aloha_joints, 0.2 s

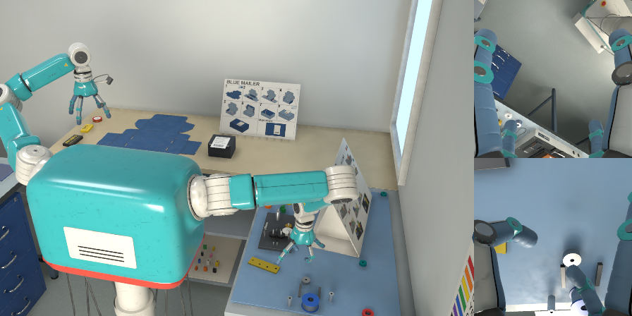R joints 54 89 -97 109 -100 45 -6, 316 -483 71, 0 0 -100, -75 -66 0, 43, tips 0 -28 111, 92 0 113, 0 29 111, -96 0 108. L joints 91 73 -55 100 -69 112 -37, 416 308 486, 0 0 -100, 0 -100 0, 126, tips 0 73 123, 73 0 123, 0 -73 123, -73 0 123. Torso joints 602. Base. Camera -959 -560 1175, 85 20 -49, 23 -97 0
[1.594, 1.267, -0.956, 1.743, -1.209, 1.958, -0.639, 1.00, 0.000, 0.073, 0.123, 0.073, 0.000, 0.123, 0.000, -0.073, 0.123, -0.073, 0.000, 0.123, 0.948, 1.557, -1.686, 1.904, -1.746, 0.789, -0.107, 0.34, 0.000, -0.028, 0.111, 0.092, 0.000, 0.113, 0.000, 0.029, 0.111, -0.096, 0.000, 0.108, 0.602, 0.000, 0.000, 0.000]

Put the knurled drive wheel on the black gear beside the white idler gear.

[1.594, 1.266, -0.956, 1.742, -1.211, 1.958, -0.640, 1.00, 0.000, 0.073, 0.123, 0.073, 0.000, 0.123, 0.000, -0.073, 0.123, -0.073, 0.000, 0.123, 0.871, 1.616, -1.704, 1.954, -1.816, 0.712, -0.017, 0.35, 0.000, -0.028, 0.111, 0.097, 0.000, 0.108, 0.000, 0.029, 0.112, -0.096, 0.000, 0.109, 0.602, 0.000, 0.000, 0.000]
